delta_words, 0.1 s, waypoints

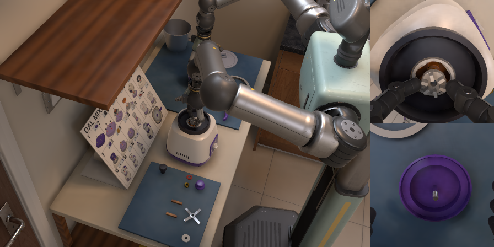R 127 1179 1439, 0 100 0, -50 0 -86, 126, tips 0 -74 145, 23 73 147, 0 73 147, -23 73 147. L 84 1114 1048, 0 100 0, 43 0 -90, 27, tips 0 24 145, 23 -103 129, 0 -20 147, -23 -103 129. Base. Camera 1291, 3 74 67, 100 -5 0

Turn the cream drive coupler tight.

R right 0t500500500i500500500m500500500r500500500 L right 0 cw 15 close 16t500490497i500504503m500511496r500503502 B500500500
